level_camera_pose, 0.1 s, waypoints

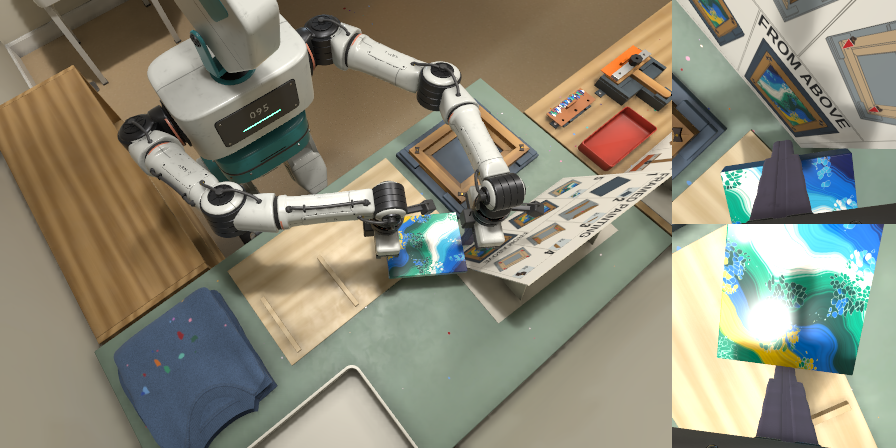R 61 925 310, 0 100 0, 6 0 -100, 0. L 269 925 324, 0 100 0, 6 0 -100, 0. Base. Camera 1027, -5 93 37, 100 5 0
R515731327500600500506500400000 L567731331500600500506500400000 B500500500

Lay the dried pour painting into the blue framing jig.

R515731328500600500506500400000 L567731331501600500505500400000 B523504703
